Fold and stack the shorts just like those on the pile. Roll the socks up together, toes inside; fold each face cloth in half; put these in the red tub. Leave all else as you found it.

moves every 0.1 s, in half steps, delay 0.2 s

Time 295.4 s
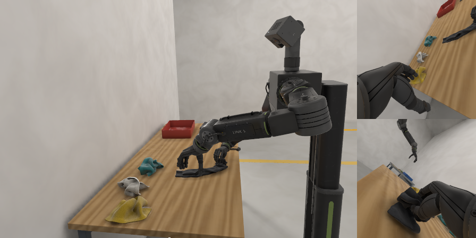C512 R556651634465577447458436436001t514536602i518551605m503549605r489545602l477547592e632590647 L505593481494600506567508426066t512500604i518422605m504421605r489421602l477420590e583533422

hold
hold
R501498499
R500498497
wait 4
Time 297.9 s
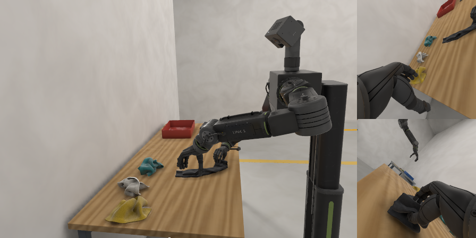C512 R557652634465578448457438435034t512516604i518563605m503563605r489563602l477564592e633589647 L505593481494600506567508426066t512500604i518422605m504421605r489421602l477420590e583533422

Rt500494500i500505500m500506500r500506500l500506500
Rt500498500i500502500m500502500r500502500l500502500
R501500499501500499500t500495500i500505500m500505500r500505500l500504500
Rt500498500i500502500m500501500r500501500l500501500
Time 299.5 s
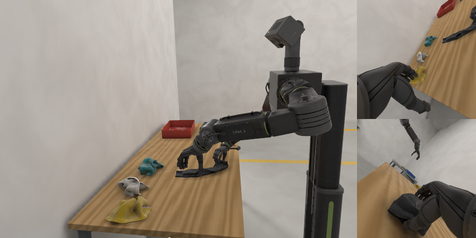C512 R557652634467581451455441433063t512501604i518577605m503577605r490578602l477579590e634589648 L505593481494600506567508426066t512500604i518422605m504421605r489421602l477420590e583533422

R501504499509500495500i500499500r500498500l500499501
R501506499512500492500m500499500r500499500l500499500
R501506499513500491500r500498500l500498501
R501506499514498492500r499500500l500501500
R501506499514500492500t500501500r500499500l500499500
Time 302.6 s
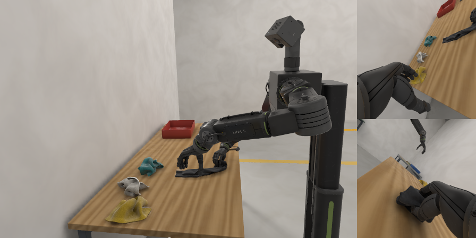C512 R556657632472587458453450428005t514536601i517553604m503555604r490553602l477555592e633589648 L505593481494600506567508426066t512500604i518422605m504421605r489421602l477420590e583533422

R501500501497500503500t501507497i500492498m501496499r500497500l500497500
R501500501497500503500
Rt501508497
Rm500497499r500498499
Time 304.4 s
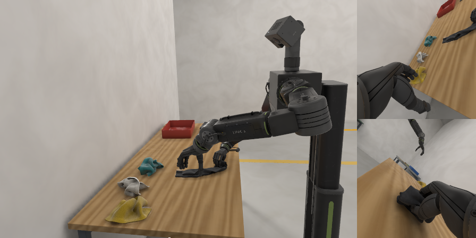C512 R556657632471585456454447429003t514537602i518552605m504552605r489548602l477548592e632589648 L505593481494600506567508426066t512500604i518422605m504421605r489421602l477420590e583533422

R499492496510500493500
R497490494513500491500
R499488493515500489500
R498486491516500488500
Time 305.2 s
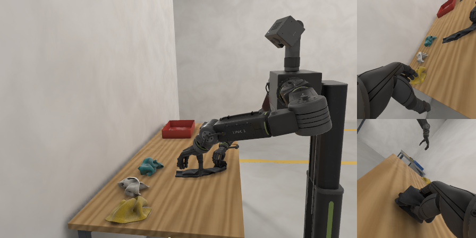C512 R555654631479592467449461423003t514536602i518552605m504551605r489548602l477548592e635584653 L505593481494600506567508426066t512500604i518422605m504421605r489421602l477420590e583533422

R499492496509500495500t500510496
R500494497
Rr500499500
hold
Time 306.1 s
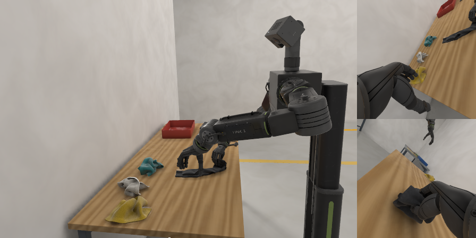C512 R554653630483595474448469421002t514536602i518551605m504551605r489547603l477548592e635582655 L505593481494600506567508426066t512500604i518422605m504421605r489421602l477420590e583533422

R496492496516500491500
R496490493519500488500
R495490491522500485500
R495488491525500485500
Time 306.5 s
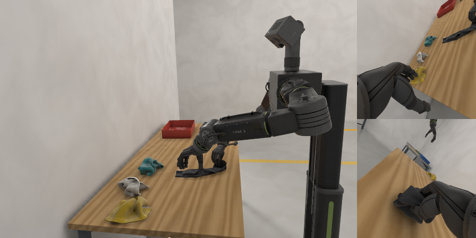C512 R554652630487597480447476419002t514536602i518551605m504551605r489547603l477548592e634579657 L505593481494600506567508426066t512500604i518422605m504421605r489421602l477420590e583533422

R493490490526500484500
R495490488528500483500
R492490488526500481500
R492492488526500481500
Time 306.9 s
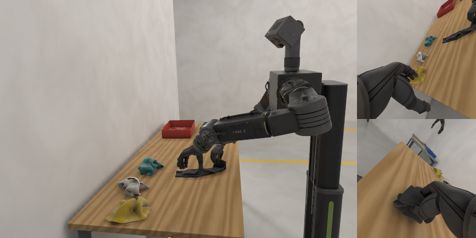C512 R553651628495600493445491417003t514536602i518551605m504551605r489547603l477548592e630576660 L505593481494600506567508426066t512500604i518422605m504421605r489421602l477420590e583533422

R493494490526500484500
R493496490526500484500
R492498488526502484500
R492498488528502483500
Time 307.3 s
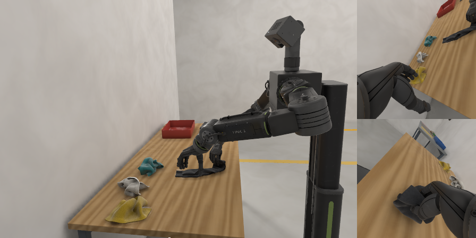C512 R552650627505600507445509417003t514536602i518551605m504551605r489547603l477548592e626575660 L505593481494600506567508426066t512500604i518422605m504421605r489421602l477420590e583533422

R492500488528502483500
R492498488528502483500
R492498488528502483500
R492498488528502483500
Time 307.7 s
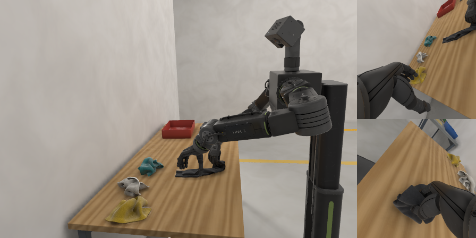C512 R551650626515597521446526420002t514536602i518551605m504551605r489547602l477548592e620577658 L505593481494600506567508426066t512500604i518422605m504421605r489421602l477420590e583533422

R492500488526500481500
R491500490526500481500
R492502488526500481500
R493502490528502483500
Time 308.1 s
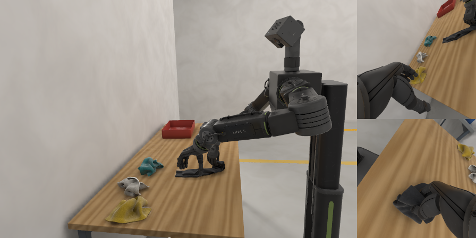C512 R550650624524591535449542425002t514536602i518551605m504550605r489547602l477548592e613579655 L505593481494600506567508426066t512500604i518422605m504421605r489421602l477420590e583533422

R493502490528502483500e444500478
R493502490526502484500e439492480
R492504491525502483500e434486479
R493506490525502483500e430482477
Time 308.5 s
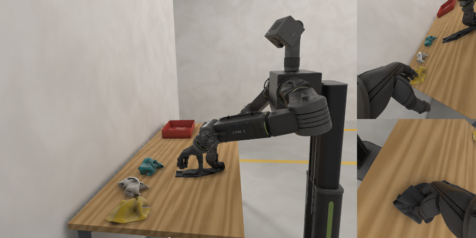C512 R549650623533582547454558433002t514536602i518551605m504550605r489547602l477548592e605580651 L505593481494600506567508426066t512500604i518422605m504421605r489421602l477420590e583533422

R493508490525500483500e426476476
R495508491525500483500e426470476
R495506494522500485500e432470476
R496504496517502489500e444474478
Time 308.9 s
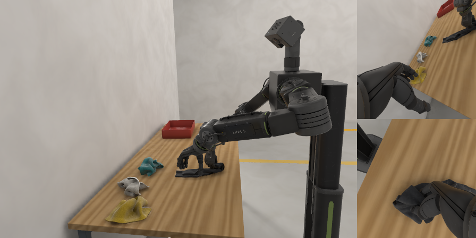C512 R548651622541571557460570442002t514536602i518551605m504550605r489547602l477548592e595577648 L505593481494600506567508426066t512500604i518422605m504421605r489421602l477420590e583533422

R497502500513502491500
Ri499492498
hold
Rl500499500
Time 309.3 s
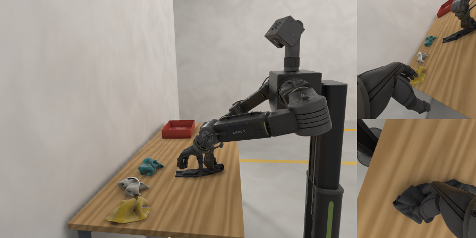C512 R547652621546562564464578449002t514536602i518550605m504550605r489547602l477548592e588573645 L505593481494600506567508426066t512500604i518422605m504421605r489421602l477420590e583533422

Rt501512495i500491497m500496498r500499500
hold
Rm500496499
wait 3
R503502503
Rr500499500
hold
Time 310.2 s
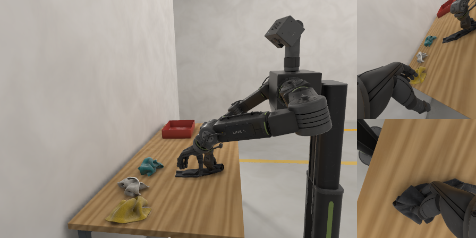C512 R547652621546561564465579450002t514535603i518550605m503550605r489546603l477547592e587573644 L505593481494600506567508426066t512500604i518422605m504421605r489421602l477420590e583533422

hold
hold
R503496500500500503500t501511496i500492498r500501500e493490504
Rt500503499i500496499m500499500r500503500l500503500e493484507
R501494501497500503500t499492501i500503500m500504500r500507499l500506500
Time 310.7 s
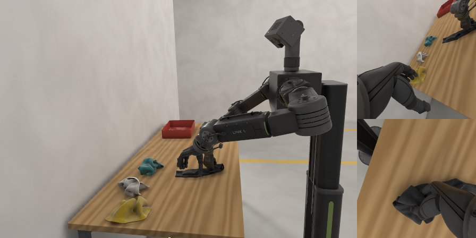C512 R547652621546562564465579450002t514535603i518550605m503549605r489545603l477547592e587573644 L505593481494600506567508426066t512500604i518422605m504421605r489421602l477420590e583533422

R501494501496498504500t499492501i500502500m500502500l500506500e493482510
Rt499486501i500508500m500507500r500508500l500507500e495482510
R501494501496500504500t499493501i500503500m500502500r500504500l500504500
R503494503496500504500t500493501i500506500m500506500r500507500l500507500
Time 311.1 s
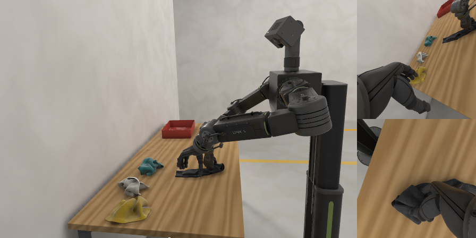C512 R547651621544563563463577448013t513527604i518553605m503553605r489553602l477554592e586570646 L505593481494600506567508426066t512500604i518422605m504421605r489421602l477420590e583533422

R501494501t500498500i500502500m500503500r500503500l500504500
R501494499496500504500t500496500i500504500m500505500r500505500l500505500
R500496497496500504500t500498500i500502500m500502500r500502500l500502500
R497496497493500504500t500496500i500504500m500503500r500504500l500504500
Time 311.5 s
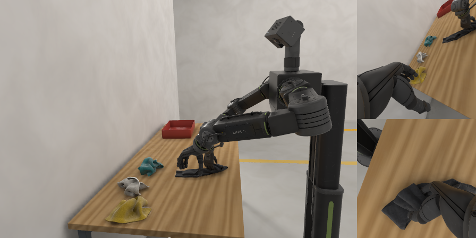C512 R547651621543565562462576447025t512521604i518558605m503558605r489558602l477560592e587569647 L505593481494600506567508426066t512500604i518422605m504421605r489421602l477420590e583533422

R497496497493500504500t500498500i500502500
R497494497493500504500t500497500i500503500m500503500r500503500l500503500
R497494497494500505500
R497496497494500505500t500497500i500503500m500503500r500503500l500503500
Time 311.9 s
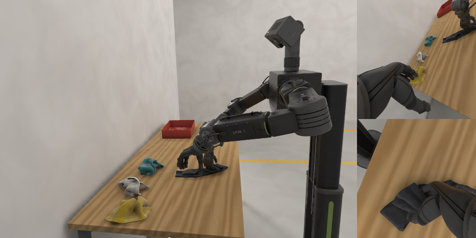C512 R546650620542568560460573444031t512518604i518561605m503561605r489562602l476564592e587569648 L505593481494600506567508426066t512500604i518422605m504421605r489421602l477420590e583533422

R497496497494500505500
R497496497493500504500t500497500i500503500m500503500r500503500l500503500
R497496497493500504500
R496494496491500505500t500497500i500502500m500502500r500502500l500502500
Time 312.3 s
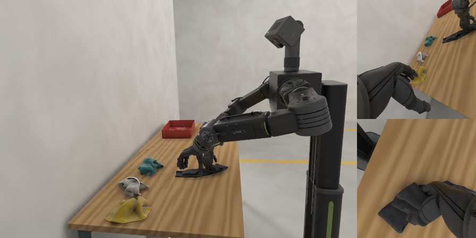C512 R545650620540571557459570442037t512515604i518564605m503564605r489565602l476567592e588569649 L505593481494600506567508426066t512500604i518422605m504421605r489421602l477420590e583533422

R493494495490502509500i500502500m500502500r500502500
R493494495488502511500
R493494495487502509500t501498500m500502500l501501500
R493494495487502509500
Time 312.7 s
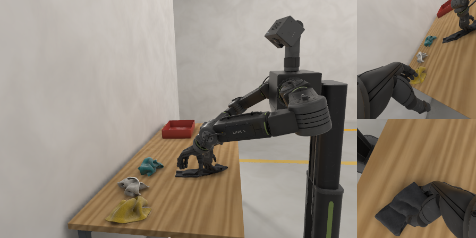C512 R544649619538576553456565439042t512512604i518567605m503566605r489567602l476568592e590568651 L505593481494600506567508426066t512500604i518422605m504421605r489421602l477420590e583533422

R492494494487502509500i500501500r500501500l500502500
R492494494487502509500t500499500m500501500l500501500
R493494495487500509500
R496496496
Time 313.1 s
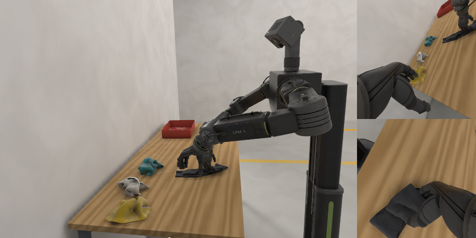C512 R542648618534581548452559435044t513511604i518567605m503568605r489568602l477570592e592568652 L505593481494600506567508426066t512500604i518422605m504421605r489421602l477420590e583533422

hold
R500498500
hold
hold
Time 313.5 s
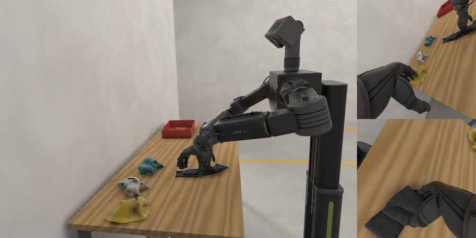C512 R541648617532584544451555432045t513511604i518568605m503568605r489568602l477570592e593568653 L505593481494600506567508426066t512500604i518422605m504421605r489421602l477420590e583533422

R503494500499500501500i500501500r500501500
R503488500496500504500t500499500m500501500l500501500
R503478497493500504500e507484513
R504470499490500507500t500497500i499502500m500502500r500502500l500503500
R506464497485500511500t500498500l500502500
R507462499480498513500t500498500i500503500m500502500r500503500l500502500
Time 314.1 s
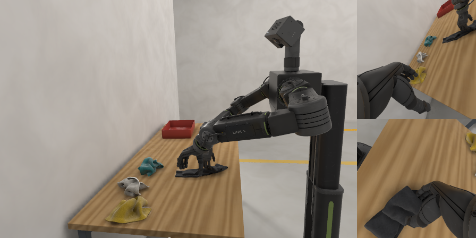C512 R541646617530585543450552431046t513510604i518568605m503569605r489569602l477571592e594566655 L505593481494600506567508426066t512500604i518422605m504421605r489421602l477420590e583533422

R511472503474498519500i500502500
R517482509469498520500t500498500i500502500m500502500l500501500
R521492516468498521500
R525498521467498523500t500498500i500502500m500502500r500502500l500501500
